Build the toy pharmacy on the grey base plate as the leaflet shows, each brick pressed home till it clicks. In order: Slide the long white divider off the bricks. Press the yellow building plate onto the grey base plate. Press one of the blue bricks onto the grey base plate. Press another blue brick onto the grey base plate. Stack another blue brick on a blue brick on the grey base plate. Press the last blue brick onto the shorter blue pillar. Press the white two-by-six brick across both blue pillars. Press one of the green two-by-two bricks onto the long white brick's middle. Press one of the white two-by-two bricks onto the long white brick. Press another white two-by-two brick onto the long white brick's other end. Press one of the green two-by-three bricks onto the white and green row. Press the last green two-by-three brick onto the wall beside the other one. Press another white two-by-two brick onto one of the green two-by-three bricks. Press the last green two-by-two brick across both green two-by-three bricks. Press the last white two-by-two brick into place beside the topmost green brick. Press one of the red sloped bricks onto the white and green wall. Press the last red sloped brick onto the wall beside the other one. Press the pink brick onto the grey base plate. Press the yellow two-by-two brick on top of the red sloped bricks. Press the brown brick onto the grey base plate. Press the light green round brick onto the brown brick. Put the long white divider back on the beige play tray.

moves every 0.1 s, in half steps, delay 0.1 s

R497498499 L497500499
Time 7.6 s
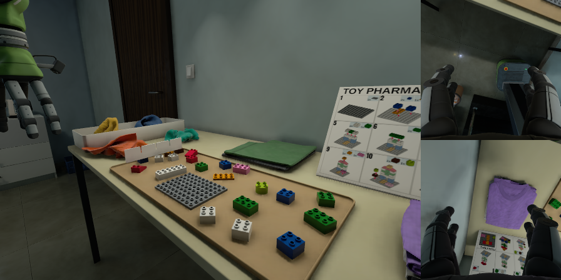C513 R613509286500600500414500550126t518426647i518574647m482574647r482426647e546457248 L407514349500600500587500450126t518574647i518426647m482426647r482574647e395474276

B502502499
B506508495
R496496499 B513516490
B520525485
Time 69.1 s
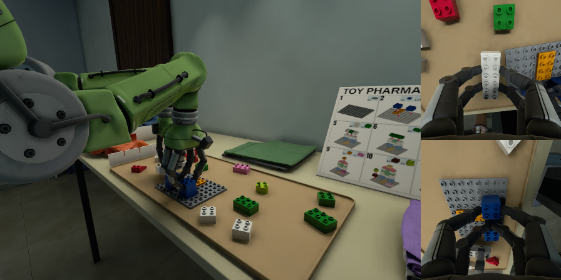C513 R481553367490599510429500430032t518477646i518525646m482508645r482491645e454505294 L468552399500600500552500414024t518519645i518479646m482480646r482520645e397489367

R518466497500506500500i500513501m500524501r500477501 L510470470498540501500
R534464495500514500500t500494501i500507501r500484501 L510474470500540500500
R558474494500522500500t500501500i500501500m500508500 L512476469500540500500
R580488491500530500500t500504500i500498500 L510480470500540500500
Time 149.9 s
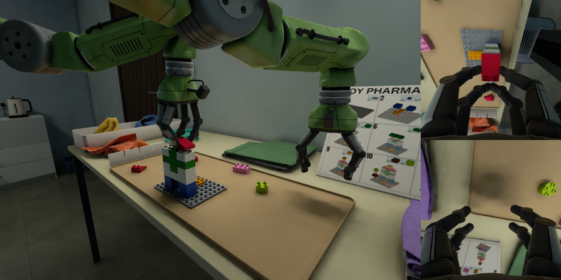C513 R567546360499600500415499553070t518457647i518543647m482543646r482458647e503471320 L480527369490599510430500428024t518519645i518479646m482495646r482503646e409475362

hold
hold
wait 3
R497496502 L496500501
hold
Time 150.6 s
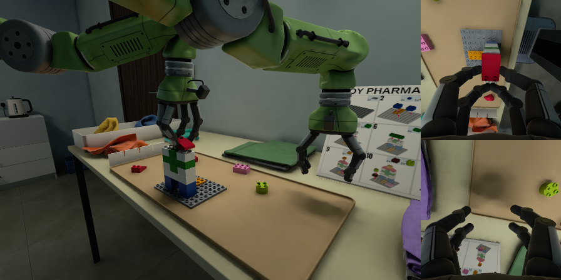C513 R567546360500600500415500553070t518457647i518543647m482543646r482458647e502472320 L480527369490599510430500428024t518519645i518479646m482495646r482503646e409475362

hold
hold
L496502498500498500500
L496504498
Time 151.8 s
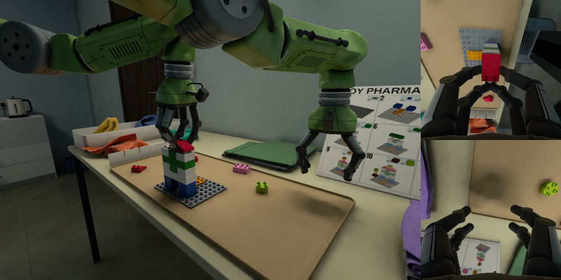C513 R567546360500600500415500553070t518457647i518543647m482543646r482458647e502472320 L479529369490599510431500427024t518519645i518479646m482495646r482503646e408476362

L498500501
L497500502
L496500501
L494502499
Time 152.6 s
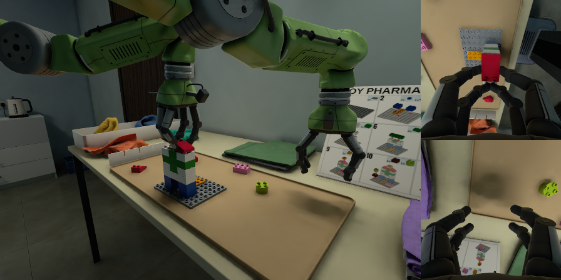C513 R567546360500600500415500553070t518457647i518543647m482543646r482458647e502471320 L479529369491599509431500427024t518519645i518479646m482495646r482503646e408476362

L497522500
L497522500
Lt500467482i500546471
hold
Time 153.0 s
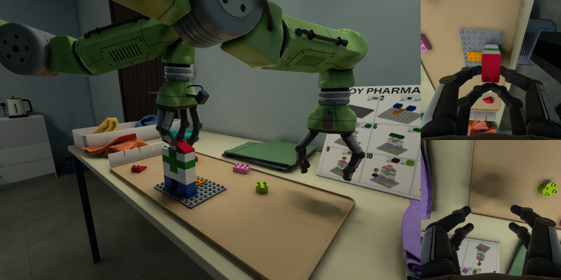C513 R567546360500600500415500553070t518457647i518543647m482543646r482458647e503471320 L479530369491599509431501427024t518519645i518479645m482495646r482503646e408477363

hold
L496512501t500482493i500526489m500524485r500474484
L494504499t501500500i500501500m500501500r500499500
L496502501t500501500i500500501m500499500r500501500
L497502500t500501500i500499500r500501500
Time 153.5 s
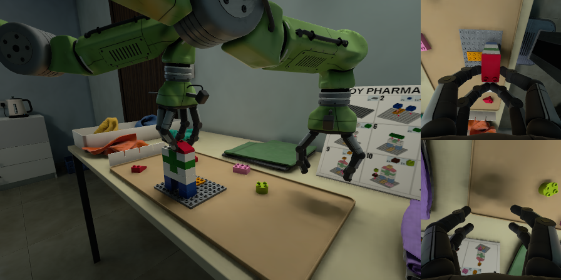C513 R567546360500600500415500553070t518457647i518543647m482543646r482458647e503471320 L479530369490599509431500427028t518521645i518477646m482492647r482505647e408476363

L496500498t500501500m500499499r500501499
L494496499t500502500i500499499m500499499r500502499
L496488501t500510501i500492500m500488500r500512500
L495478504500502500500t500515501i500484500m500477501r500522500
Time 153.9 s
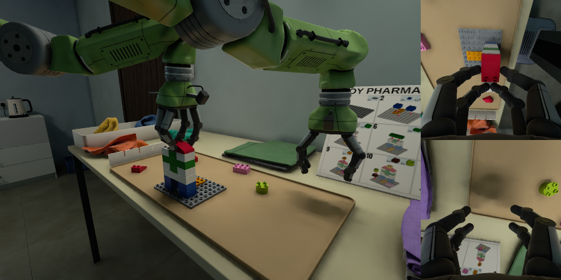C513 R567546360500600500415500553070t518457647i518543647m482543646r482458647e502472320 L479529369490599510431500428035t518526646i518474646m482489646r482509646e408476362

L485466513500508500500t500514501i500484501m500476501r500526501
L473462527500516500500t500507500i500492500r500519500
L459474542500526500500t500501500i500500501e468508507
Re501492502 L449496552500534500500t500498500i500504500e458526506
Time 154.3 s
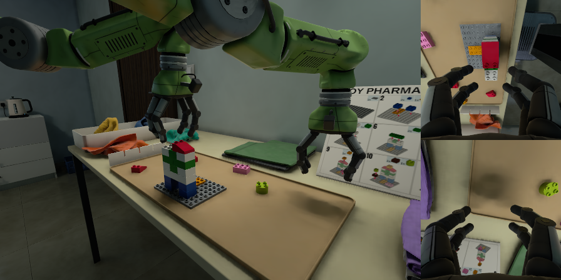C513 R567546360500600500415500553070t518457647i518543647m482543646r482458647e502472320 L474523375491599510423500436061t518538646i518461646m482466647r482534647e404475363

Re504486502 L443516562501538502500t500497500i500504500e451536504
L440524564501538502500
L439536565501538502500
L440540564500540500500
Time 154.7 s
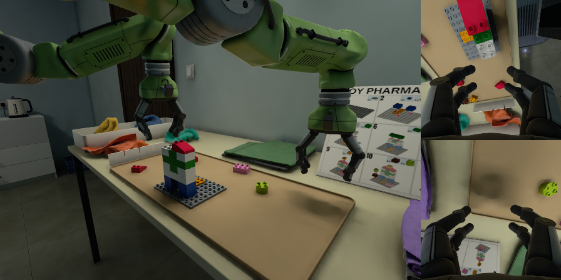C513 R567546360500600500415500553070t518457647i518543647m482543646r482458647e503470320 L463527388494599512409500459055t518536646i518465647m482465647r482535647e392482364

L440546564500540500500
L440548564503540500500
L440548564503540500500
L442546563501540502500
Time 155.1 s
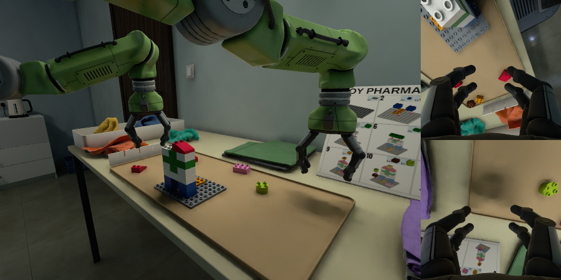C513 R567546360500600500415500553070t518457647i518543647m482543646r482458647e503470320 L451537401498599513401500486055t518535646i518465647m482465647r482535647e383490361

L443546562501540502500
L447544559503538500500
L454540549502530499500
L466536538502524499500
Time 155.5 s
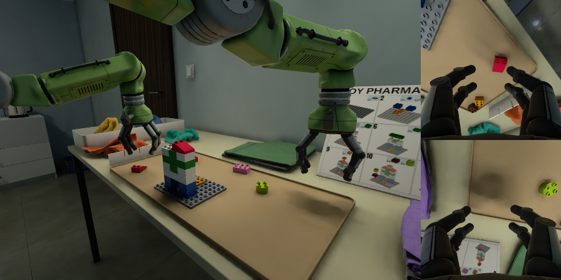C513 R567546360500600500415500553070t518457647i518543647m482543646r482458647e503470320 L440547413502599513401500512055t518535646i518465647m482465647r482535647e379495357

L478530521501516502500
L490522510
L497512502
L498504501502500499500
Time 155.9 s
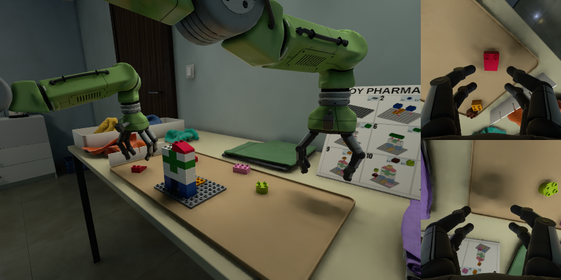C513 R567546360500600500415500553070t518457647i518543647m482543646r482458647e503470320 L437552417502599513402500519055t518535646i518465647m482465647r482535647e379496356

hold
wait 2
L499498498
R497498500 L499502498t500497500i500503500m500503500r500497500
R494498505 L499514498t500495500i500505500m500505500r500495500
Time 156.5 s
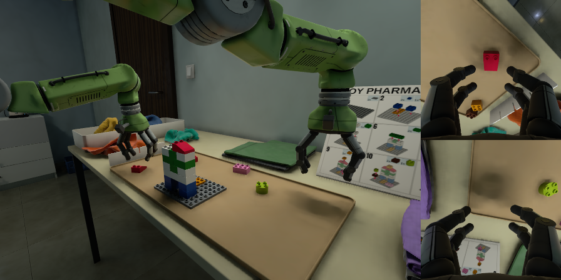C513 R567546360500600500415500553070t518457647i518543647m482543646r482458647e503470320 L437552417503599514402500519054t518535646i518465647m482465647r482535647e379496356

R487496512 L497528500i500505500m500505500r500495500
R475494526 L497532500t500495500i500505500m500505500r500495500
R461492538 L497526500t500495500i500505500m500506500r500495500
R452490550 L499518498t500495500i500505500m500506500r500494500
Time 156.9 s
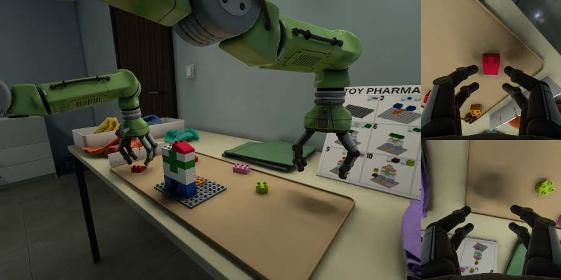C513 R564545364500600500415500553070t518457647i518543647m482543646r482458647e500471322 L437557417503599514402500519042t518529647i518471647m482471647r482530647e379498356

R449488555 L499512498t500495500i500505500m500506500r500494500
R454496549 Lt500495500i500505500m500506500r500494500
R463502537 Lt500495500i500505500m500506500r500494500
R477508522 Lt500495500i500505500m500506500r500494500
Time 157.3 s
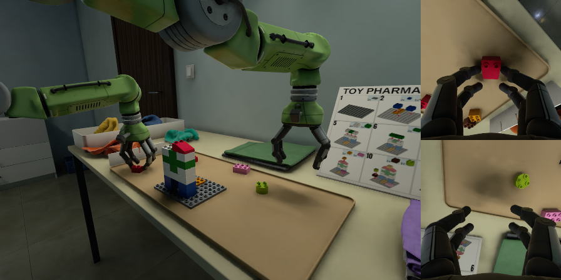C513 R554544375500600500415500553070t518457647i518543647m482543646r482458647e495472326 L437559417503599514402500519030t518523647i518476647m482478647r482522647e379498356

R487512509 Lt501500500i500500499m500506500r500494500
Lm500506500r500494500
Lm500506500r500494500
R500498500 Lm500506500r500494500
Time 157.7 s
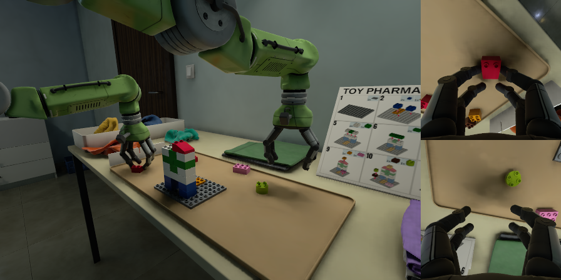C513 R552546377500600500415500553070t518457647i518543647m482543646r482458647e495473326 L437559417503599514402500519030t519523647i518476646m482485647r482515647e379498356

Li500499501m500506500r500494500
Lm500506500r500494500
Lm500506500r500494500
Lt499494498i500509498m500509496r500491496
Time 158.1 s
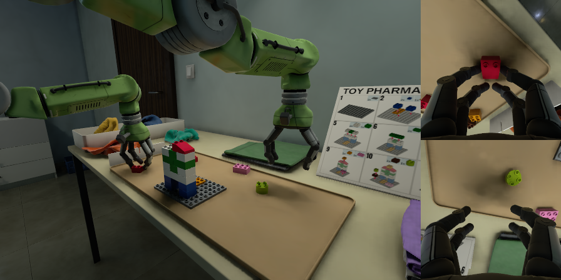C513 R552546377500600500415500553070t518457647i518543647m482543646r482458647e495472327 L437559417503599514402500519031t519523647i518475647m482492647r482508647e379498356

Lt499479492i500529488m500526484r500474484
Lt500496499i500506498m500507497r500493497
Lt500484494i500524491m500524487r500476487
Lt500472486i500540478m500539471r500462472
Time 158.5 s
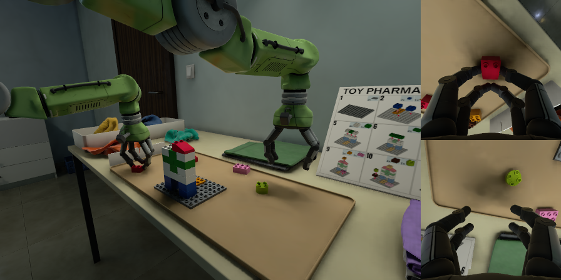C513 R552546377500600500415500553070t518457647i518543647m482543646r482458647e495473327 L437559417503599514402500519027t518521646i518478646m482495646r482506646e379498356

Lt500466481i500546471m500544463r500456463
hold
L497498500
L499490498i500546471
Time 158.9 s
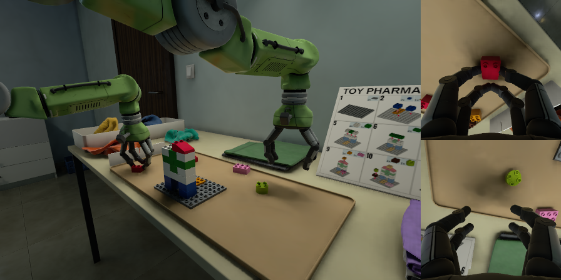C513 R552546377500600500415500553070t518457647i518543647m482543646r482458647e495473327 L437559417503599514402500519024t518519645i518478646m482496646r482505646e379498356

L500478497t500468482
L509462488500492500500e502498506
L519450476500482500500e506496511
L532444462500474500500
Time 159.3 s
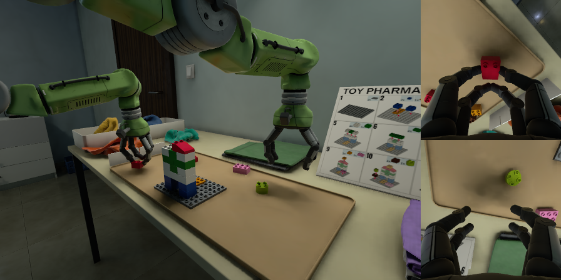C513 R552546377500600500415500553070t518457647i518543647m482543646r482458647e495473327 L439552414502599514401500513024t518519645i518478646m482496646r482505646e379497356

L540442453500466500500
L544442448498462501500
L545442447497462500500
L545442447499462498500
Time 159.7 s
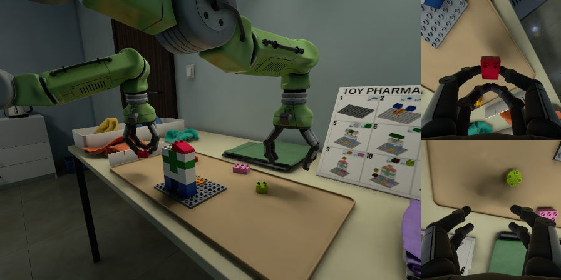C513 R552546377500600500415500553070t518457647i518543647m482543646r482458647e495472327 L448540404498599514401500488024t518519645i518478646m482496646r482505646e382493360

L544442445500460500500
L544442445500460500500
L545444447497460500500
L545450447497460500500
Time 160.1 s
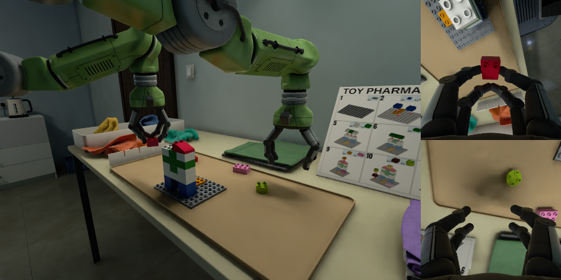C513 R552546377500600500415500553070t518457647i518543647m482543646r482458647e495472327 L457529393494599513408500461024t518519645i518478646m482496646r482505646e389484363

L545458447499462498500
L542468449500462500500
L539474452500464500500e543472501
L532484459499470498500e537488500
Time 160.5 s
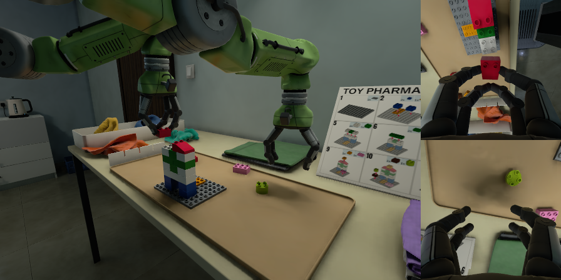C513 R552546377500600500415500553070t518457647i518543647m482543646r482458647e495472327 L466521383491599511422500438024t518519645i518478646m482496646r482505646e398476364

L526494468499476498500e529496499
L516514478499484498500
L509528488499492498500
L501532494i499546471
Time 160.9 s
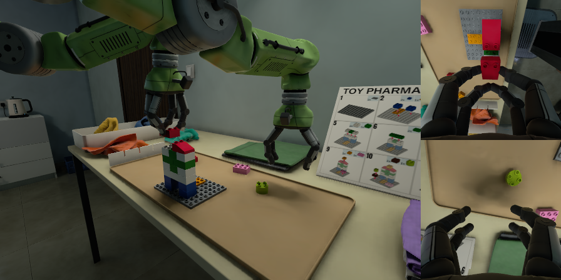C513 R552546377500600500415500553070t518457647i518543647m482543646r482458647e495472327 L471524378490599510430500428024t518519645i518478646m482496646r482505646e402477364

L499520498i499546471
L497510500i499546471
L497504500i499546471
L497502500i498546471
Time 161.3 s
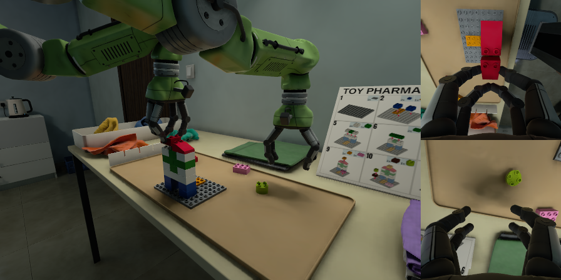C513 R552546377500600500415500553070t518457647i518543647m482543646r482458647e495472327 L471527377490599509430500428024t518519645i518478646m482496646r482505646e401479364

Li498546471
Li498546471
L497500500500498500500i498546471
Li498546471
Li498546471
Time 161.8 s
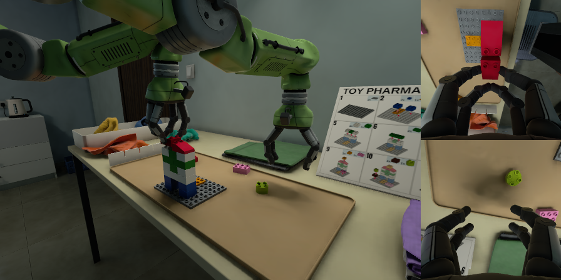C513 R552546377500600500415500553070t518457647i518543647m482543646r482458647e495472327 L471527377490599509431500428024t518519645i518478646m482496646r482505646e401479364

Li498546471
Li498546471
Li498546471
Li498546471
Li498546471
L500500497500502500500i498546471
L502502496i498546471
L501504494i498546471
L499504496i498546471
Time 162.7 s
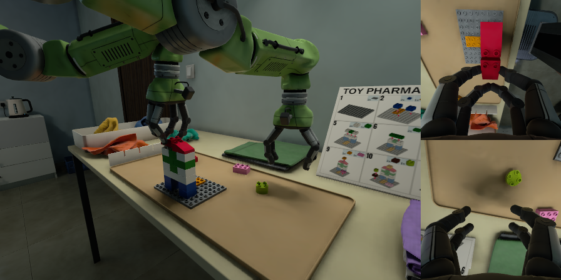C513 R552546377500600500415500553070t518457647i518543647m482543646r482458647e495472327 L471528377490599509430500428024t518519645i518478646m482496646r482505646e402479364

L499504498i498546471
L499504498i498546471
L497502500i498546471
L494502499i498546471
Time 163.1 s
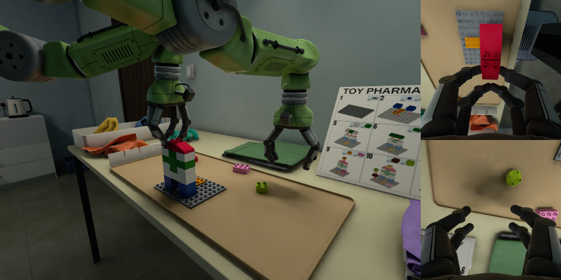C513 R552546377500600500415500553070t518457647i518543647m482543646r482458647e495472327 L471529377490599509430500428024t518519645i518478646m482496646r482505646e402479364

L496502498t501468483i497546471
L498500497i497546471
L502500499i497547471
L501500502i497546471
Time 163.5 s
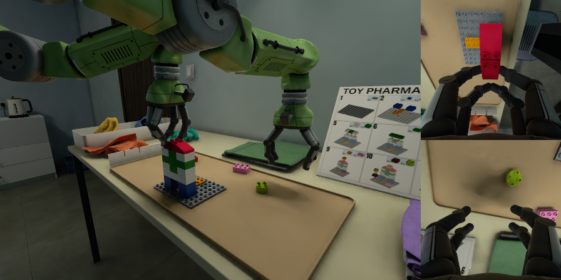C513 R552546377500600500415500553070t518457647i518543647m482543646r482458647e495472327 L471529377490599509430500428024t519519645i518479646m482496646r482505646e402479364

L500500503i497546471
L497500502i497546471
L496502501i497546471
Li497546471
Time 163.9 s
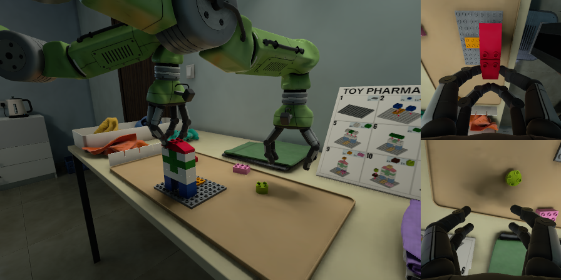C513 R552546377500600500415500553070t518457647i518543647m482543646r482458647e495472327 L471529377490599509430500428024t519519645i518478646m482496646r482505646e402479364

L496508498t499468483i497546471
L497514500i498546471
L497518500i498546471
L497522500i498546471
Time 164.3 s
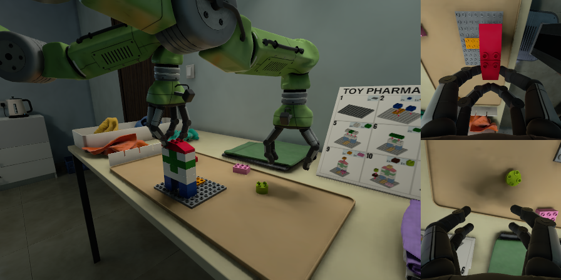C513 R552546377500600500415500553070t518457647i518543647m482543646r482458647e495472327 L471529377491599509430500428024t519519645i518479646m482496646r482505646e402480364

L497522500i498546472
L497522500
R500500500
hold
